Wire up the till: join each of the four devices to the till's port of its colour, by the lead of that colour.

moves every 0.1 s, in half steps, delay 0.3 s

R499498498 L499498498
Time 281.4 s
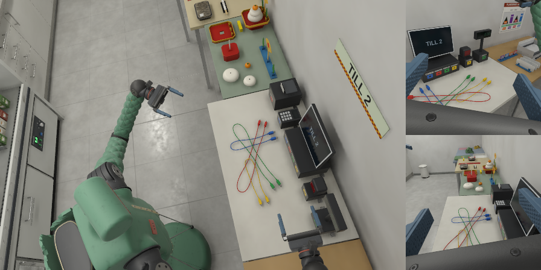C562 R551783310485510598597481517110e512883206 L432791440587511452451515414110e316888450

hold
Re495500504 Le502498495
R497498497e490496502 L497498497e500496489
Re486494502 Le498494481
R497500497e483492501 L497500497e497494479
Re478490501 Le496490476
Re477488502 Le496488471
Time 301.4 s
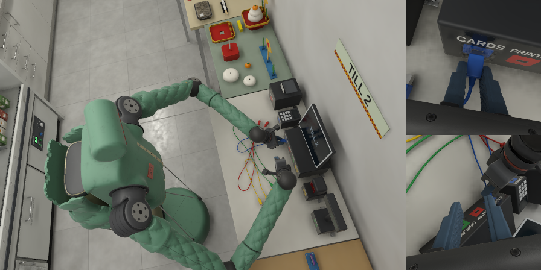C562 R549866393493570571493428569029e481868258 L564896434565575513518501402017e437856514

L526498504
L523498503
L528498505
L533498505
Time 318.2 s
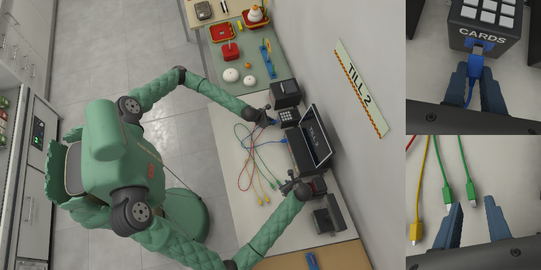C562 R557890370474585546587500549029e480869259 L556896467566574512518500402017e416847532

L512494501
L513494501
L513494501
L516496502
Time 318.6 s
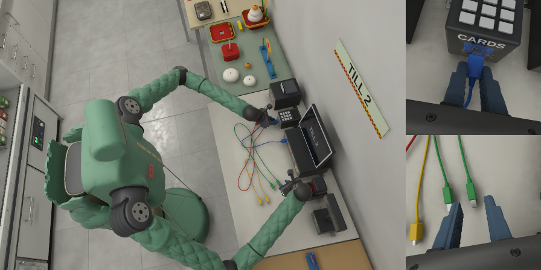C562 R557890369474585546587500549029e480869259 L558896467565575512518500402017e417848532

L519496503
L521496504e520498491
L519496503
L524496505
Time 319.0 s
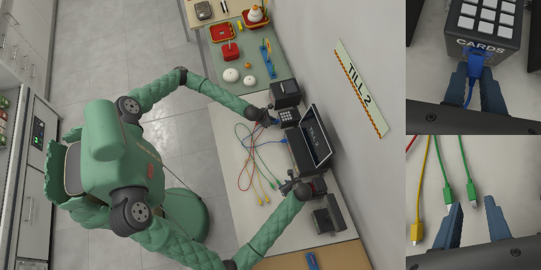C562 R557890370474585546587500549029e480869260 L559896467565575512518500402017e419848531

L528496505
L533496505
L501498497501500497500
hold
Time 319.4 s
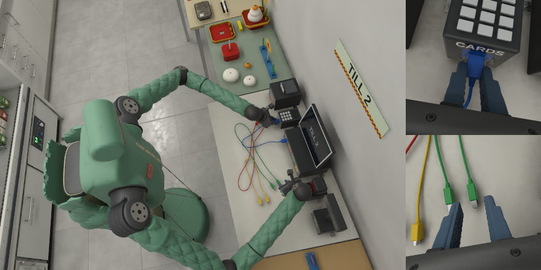C562 R556890370474585546587500549029e480869260 L559896467565575512518500402017e419847531

hold
L503496497
hold
hold
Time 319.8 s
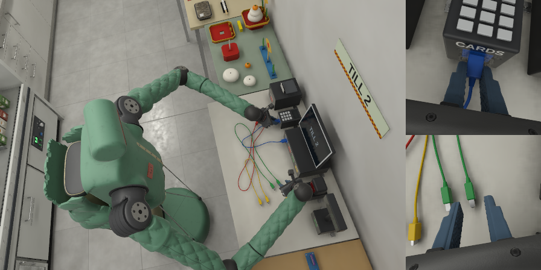C562 R557891370474585546587500549029e480869260 L559896467565575513518501402017e419847531

hold
hold
hold
L499496498500500500500
hold
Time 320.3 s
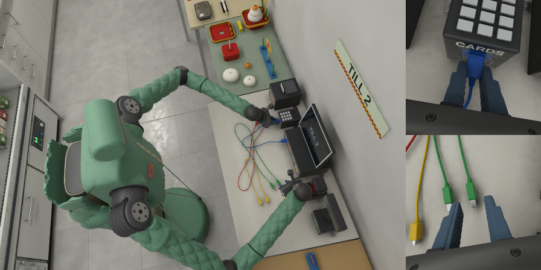C562 R557890369474585546587500549029e480869260 L559896467565575512518501402017e419847531

hold
hold
L497496499
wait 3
R493512503 L499496498499500498516
R486526508 L501496497
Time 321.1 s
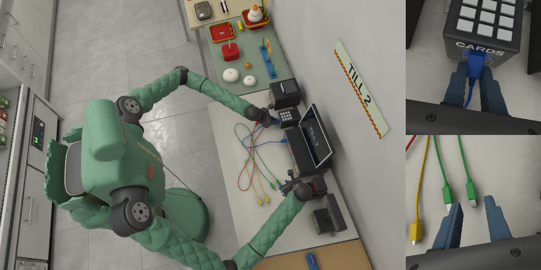C562 R557890369474585546587500549029e480869259 L559896467565575512518500402017e419847531

R484536509 L501494497501500497500
R490538507 L499492498
R493534505 L488478497
R495528504 L475458493
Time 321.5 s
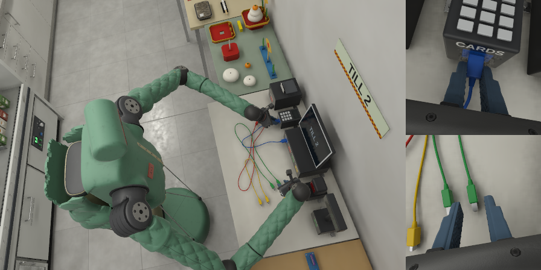C562 R555895371474585546587500549029e478871260 L559896467565575512518500402017e418847531

R494514501 L461438491
R491502500 L450422487
R493498499 L464456492
hold
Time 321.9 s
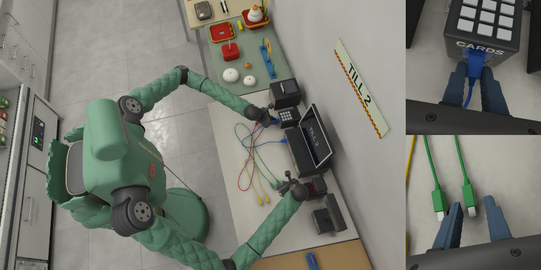C562 R555902372474585546587501549029e477872260 L558893467565575512518500402030e418846532

hold
R504502498500500500471
hold
hold
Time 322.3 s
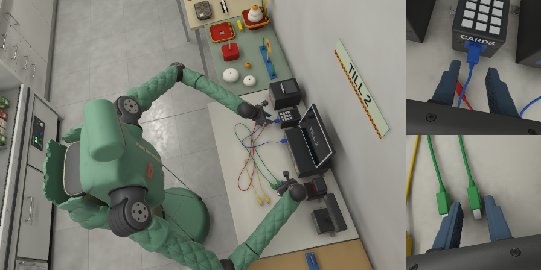C562 R554902373474585546587500549029e477873261 L552885466566574512518500402033e415843535

hold
hold
hold
hold
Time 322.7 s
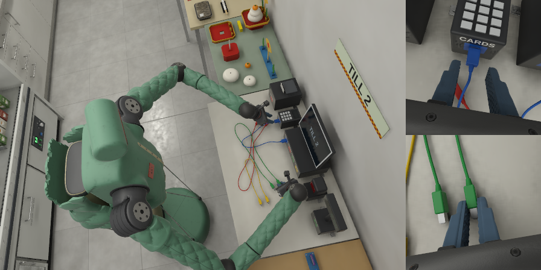C562 R554903372474585546587500549012e476873261 L552886466566574512518500402033e415843535

hold
hold
hold
hold
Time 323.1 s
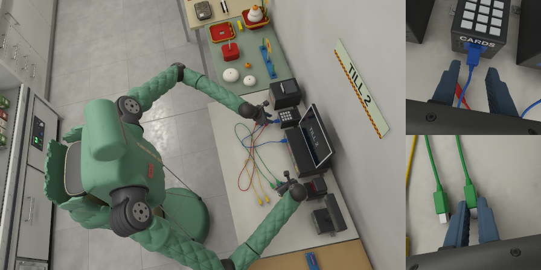C562 R554903372474585546587500549012e476873261 L552886466566574512518500402033e415843535

hold
R500474496 L492494473491504504500
R500450496504498498500e512492508 L485494446482512508500
R488440503514490492500e501500502 L477490412470518511500
R472446515527482486500 L470488393463522514500e519504489
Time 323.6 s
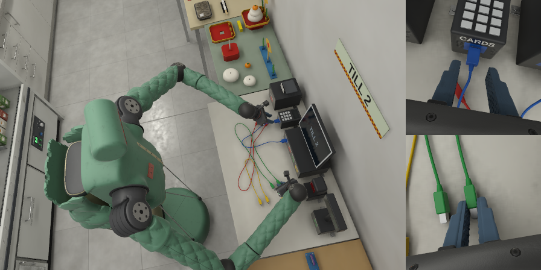C562 R554901372474585546587500549012e477872260 L552886464565575510517498401033e415843535

R460456524536476482500 L466486377459526516500e524508485
R457470527540474482500 L466484377459528516500e525512482
R456478528539472480500 L465486376457528517500
R458478529539474480500 L465484380457528517500
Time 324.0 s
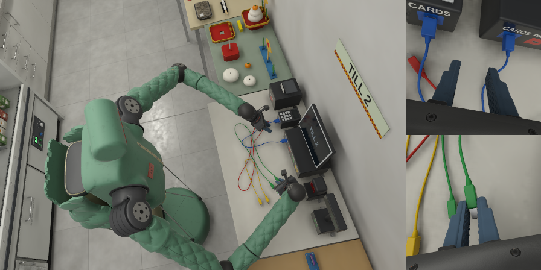C562 R549890375476579557581484557012e473874258 L546884444557580481503475403033e417844534

R458476529538474481500 L465482380457526517500
R458478525538474483500 L463482381458526519500
R465480520531480486500 L463482381458528519500
R475488513520486491500 L465482391461526515500
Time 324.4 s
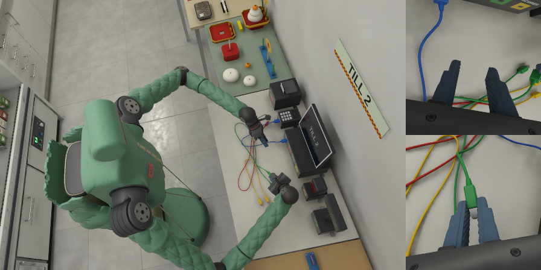C562 R542886381474566570567459563012e467879258 L540882422542576452491450414033e420847531

R487492506510494493500 L474484415470520511500
R496496500504498498500 L482488444479512507500
R497498499 L488492473
L494496492496502502500
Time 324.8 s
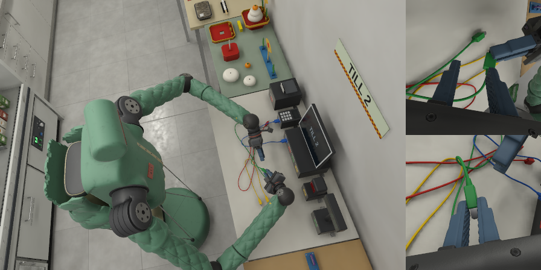C562 R536883385470554578554442561012e462883259 L532878399522563425485427434033e424855523

hold
hold
hold
hold
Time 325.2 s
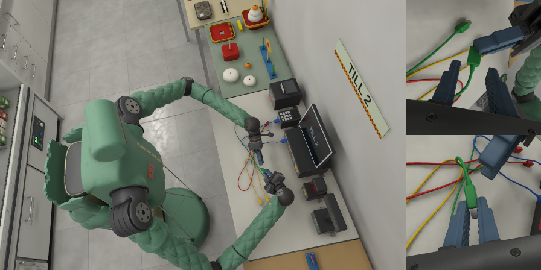C562 R535883385470554579553441561012e461883259 L531877394518558420484422440033e426858519

L498500501
hold
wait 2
L500508480502500499500
L504518463
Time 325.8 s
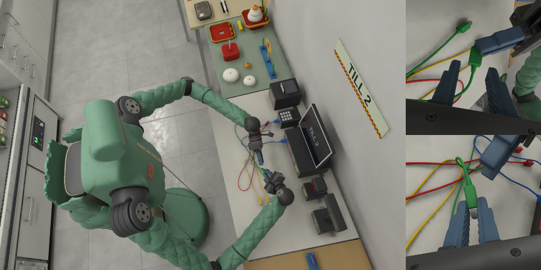C562 R536883385470554579553441561012e461883259 L531878394518558420484422440033e425858519

R497498499 L504522459502502499500
L505518467
L502512479
L500504489
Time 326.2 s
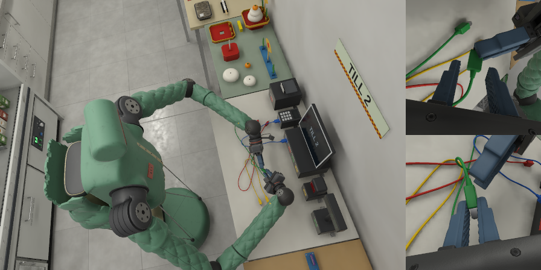C562 R535883385470554579553441561012e461883259 L532881389518559421484422439033e427860517

L498498496
hold
hold
L498498501500500500466
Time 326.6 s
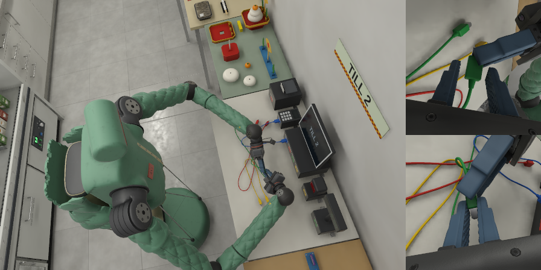C562 R535883385470554579553441561012e461884259 L532883385517559421483423439033e429862513

hold
hold
hold
hold
hold
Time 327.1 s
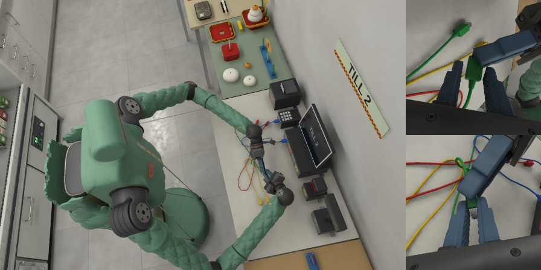C562 R535883385470554579553441561012e461884259 L532883386517559421483423439019e429862513

hold
hold
R500498500500500500517
hold
R497496499
R497496499
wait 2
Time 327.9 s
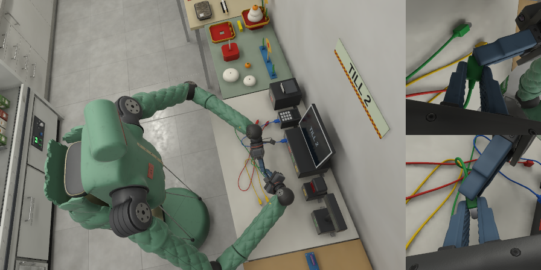C562 R536884385470554579553441561024e461883259 L532883386517559421484423439017e429862513

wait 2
R501490488
R509478472
R518478457493506503500e513484485 L505498502505496498500
R522490451480514509500e520478480 L517504508515490494500
R524502455470522516500e527472482 L531508515526482489500
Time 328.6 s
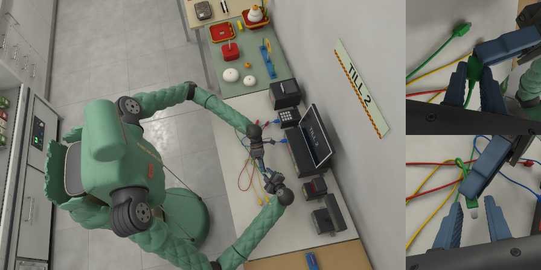C562 R536883385470554579553441561029e461883259 L532883386517559421483423439017e429862513

R522514462462526519500e531470486 L543514523537476486500
R520522471461528520500 L549514527543472483500
R518526472459528520500 L552514529544472481500
R518524472461528520500 L551512528544472481500
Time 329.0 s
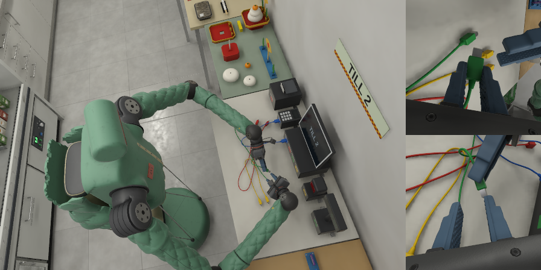C562 R540881375473562574563453562029e464879253 L536885387525565429485430431017e431860514

R517522473461528520500 L550510528544470481500
R514518476468524516500 L548508529544470481500e548500459
R509512481474518511500 L549506531546472480500
R504506489485510506500 L541506528539476485500
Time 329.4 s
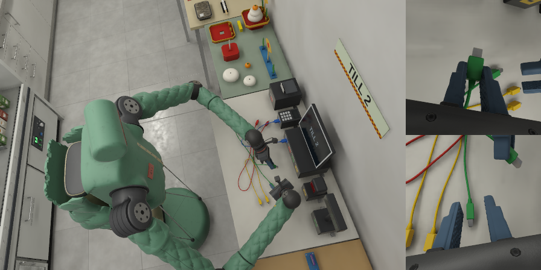C562 R545887369476577559580482557029e470873251 L547888393546578458493456410017e439859510

R500500496 L531508521530480489500
L527508517524484490500
L524508514520486491500e552460488
L522512514516490493500e561434504
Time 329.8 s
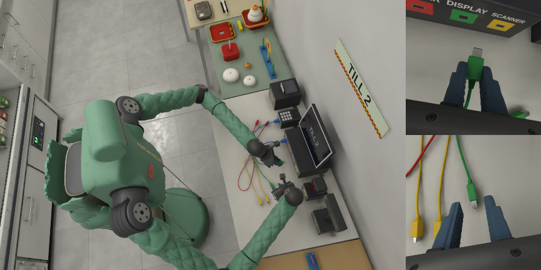C562 R547890365475585547588500547029e474870251 L559891400562578496510487401017e448859501

L521520513509494496500e545448502
L514524507e522482495
Le510494493
hold
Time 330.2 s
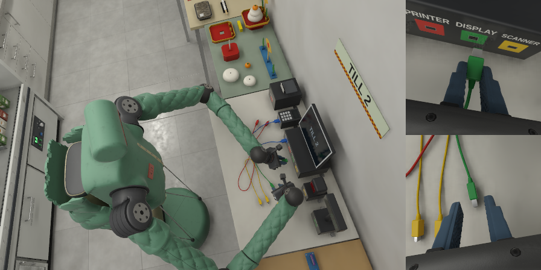C562 R547890365475585547588500547029e474870251 L564894402567573512518500402017e457850500

L496496500
hold
hold
R499498503
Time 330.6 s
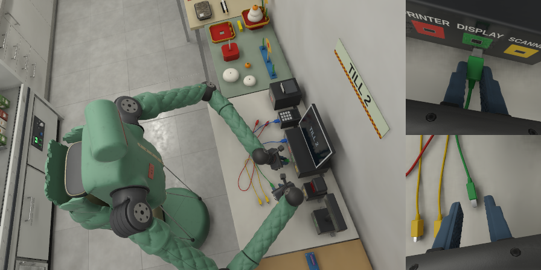C562 R547890365475585547588500547029e474870251 L566896403567573513519500402017e458849500

hold
R497498503
R497496503
hold
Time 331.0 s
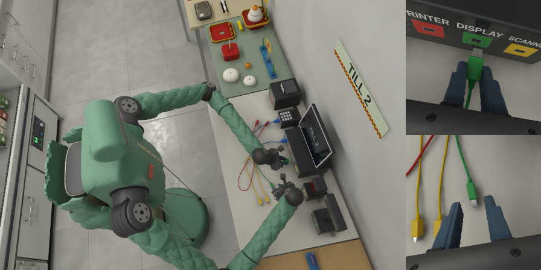C562 R547890365475585547588500547029e474870251 L566896403567573513519500402017e458849500

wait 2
L500498504
L505496507
L508496508500502500500
L508496508
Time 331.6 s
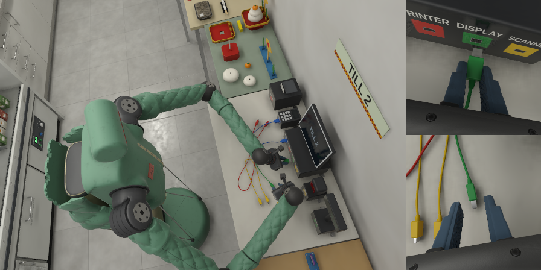C562 R547890365475585547588500547029e474870251 L566896403567573513519500402017e458849500

L508498508
L509496505
L510496502
L510496502
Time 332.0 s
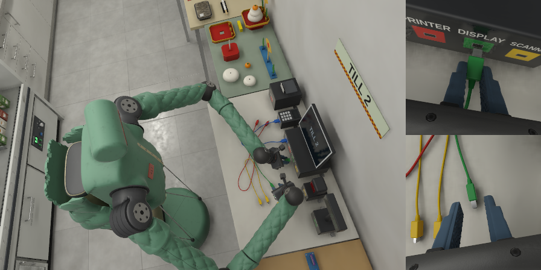C562 R547890365475585547588500547029e474870251 L567896404567574512518500402017e458848500

L512496503
L515496504499500498500
L518498505
L518498505
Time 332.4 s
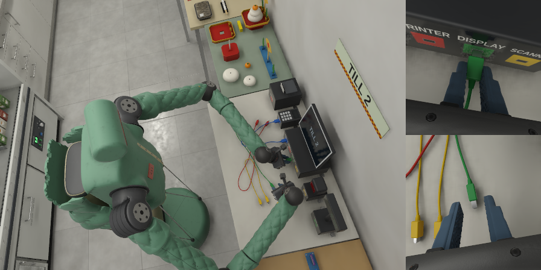C562 R547890365475585547588500547029e474870251 L569896404566574512518500402017e459848500

L523498507
L526498508
L530498509
L534498509
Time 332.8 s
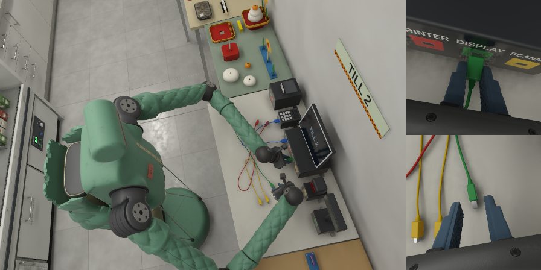C562 R547890365475585547588500547029e474870252 L570896404566574512518500402017e459848499

L532498508
L501498502499500498500
hold
hold
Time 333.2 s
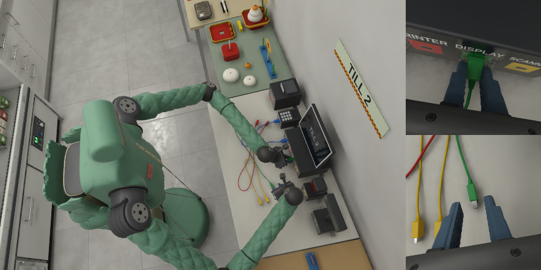C562 R547890365475585547588500547029e474870252 L571896405565575512518500402017e460848499

hold
hold
hold
L496496502
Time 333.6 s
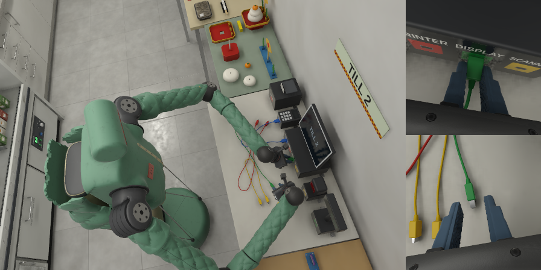C562 R548890365475585547588500547029e474870252 L571896405566575512518500402017e460848499

hold
hold
hold
R491510504509500505500 L498496501499500498516
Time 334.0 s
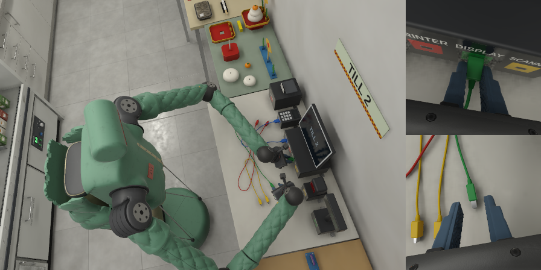C562 R548890365475585547588500547029e474870251 L571896405566574512518500402017e459848499

R488524507517498510500 L498496501501500497500
R486536508517498510500
R489536509512500508500 L498494501
R491536508506500504500 L487480499
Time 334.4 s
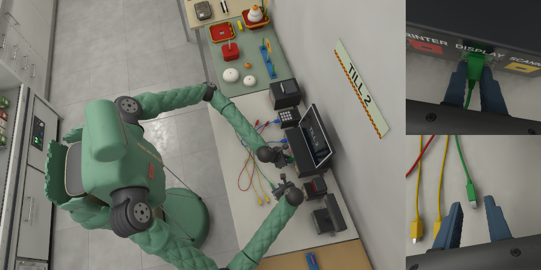C562 R547891365474583549588500547029e473870251 L571896405566574512518500402017e459848499

R493530510 L472464497
R496518506 L463450495
R497508503 L463448495
L475464498
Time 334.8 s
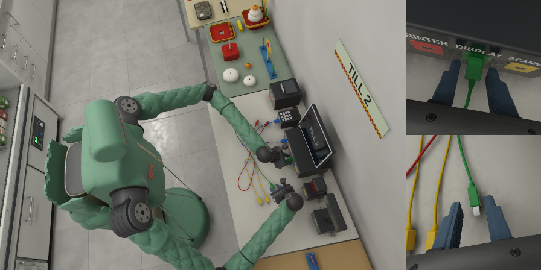C562 R545900367469577556588500548029e468875253 L570894405566574512518500402033e459848500

hold
R498498501
R498498501500500500471
hold
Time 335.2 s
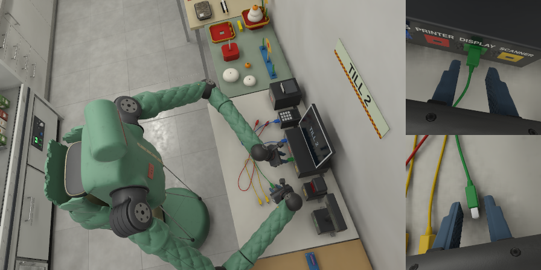C562 R545902368469577556588500548029e468876253 L564886404567574512518500402033e458846502

hold
hold
hold
hold
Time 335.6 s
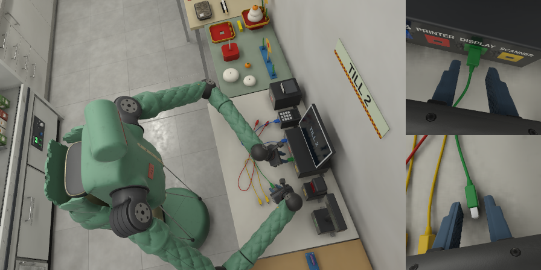C562 R545902368469577556588500548025e468876253 L564886404566574512518500402033e458846502

hold
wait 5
R498472496 L488494483491510504500
R500446489504500498500e509492500 L478494464480520509500
R495436474516496486500e486498478 L466492447470530516500
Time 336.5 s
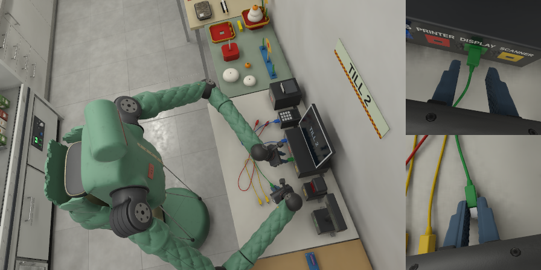C562 R545902368469577556588500548012e468876253 L564886404567574512518500402033e458846502

R485442461531492476500 L458490433465536520500
R479456452542490471500 L454486426461538521500e495494513
R476466450545490469500 L454486426461538521500
R476472450545490467500 L455486428460540522500
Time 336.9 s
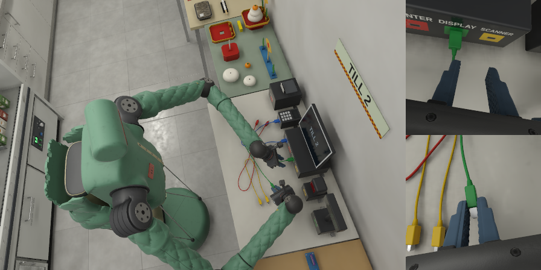C562 R544893364473574561587491549012e467875250 L559885395560579490503485401033e456846505

R477472453543490468500 L453484427460540522500
R479480463533492475500 L452484430460540522500
R485486476523494483500 L452482430460540522500
R491490489514496492500 L453482433460540522500
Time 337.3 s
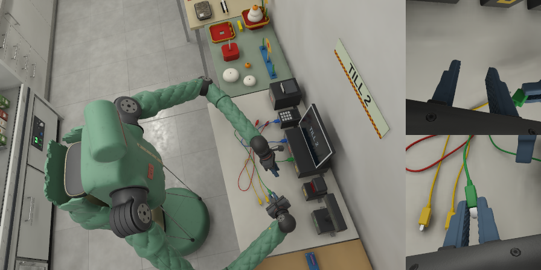C562 R539885352484555582575452546012e446879236 L548882378536579450479454414033e454846508

L453482438462538519500
L461484452470530516500
L472486466479520511500
L485492485489510505500
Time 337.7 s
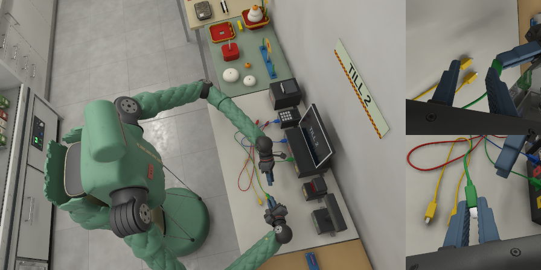C562 R537883348486546588569441542012e440881234 L540880365510566426467432435033e455849505

hold
hold
L496496502
L497498497
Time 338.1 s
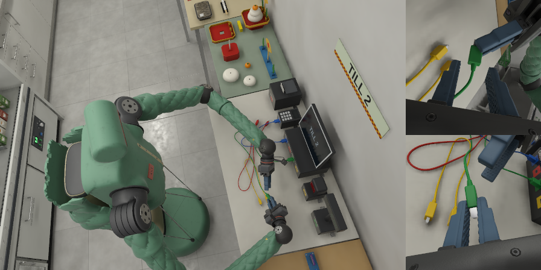C562 R537883348486546588569442542012e440881234 L535878359496556417465422449033e454854500

L496508482501500502500
L496518467
L494522461
R498496501 L494520467
L496512480
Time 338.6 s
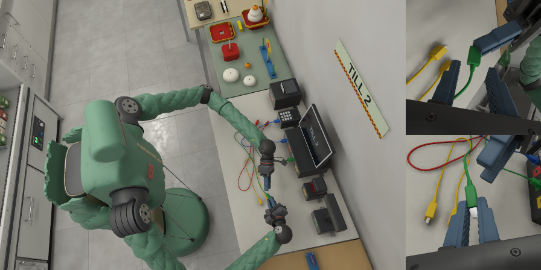C562 R537883349486546588569442542012e440881234 L535879356495556417465422448033e456855497

L497504493
hold
hold
L498496501500500500466
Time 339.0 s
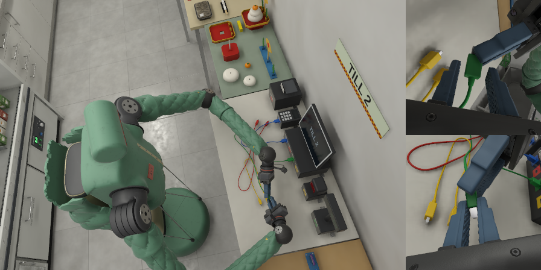C562 R537883348486546588569442542012e440881234 L534883350495556418465422448033e457857493

hold
hold
hold
hold
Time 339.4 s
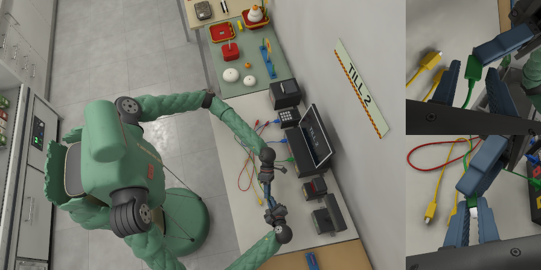C562 R537883349486546588569442542012e440881234 L534883350495556418466422448033e457857493

hold
hold
hold
hold
hold
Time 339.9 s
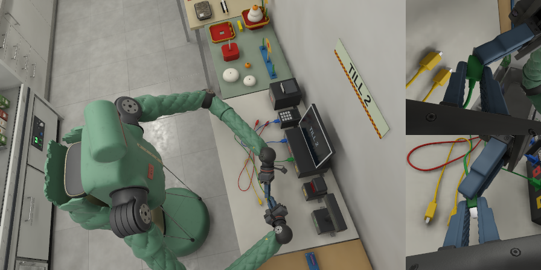C562 R537883349486546588569442542012e440881234 L534883350495556418466422448018e457857493

R498498501499500498517
hold
hold
hold
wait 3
